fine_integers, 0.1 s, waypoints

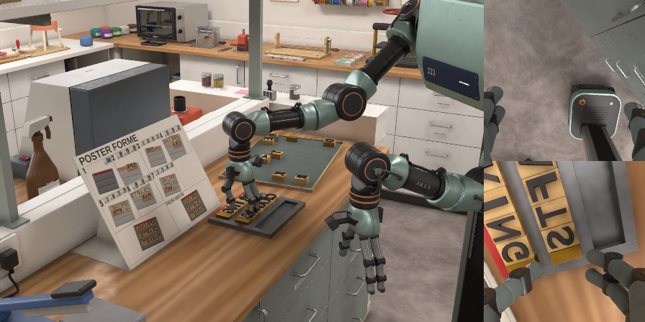R 621 -160 58, -3 0 -100, -50 87 2, 47, tips 0 -33 145, 12 31 147, -12 31 147. L 497 282 106, 0 0 -100, 0 -100 0, 126, tips 0 75 145, 12 -74 147, -12 -74 147. Base. Camera 1047 1246 760, -27 -89 -36, -96 29 0
62125,-15978,5765,8063,-30067,-165,4692,0,-3302,14548,1151,3143,14717,-1152,3057,14664,49738,28218,10644,31403,-3,-36,12610,0,7514,14544,1151,-7407,14654,-1151,-7407,14654,0,0,0

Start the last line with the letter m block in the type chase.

60336,-19614,6682,5543,-30651,-178,4579,0,-3191,14548,1152,3160,14718,-1151,2948,14657,49727,28145,10668,31411,-2,-16,12610,0,7516,14544,1152,-7410,14652,-1151,-7410,14652,17,56,3
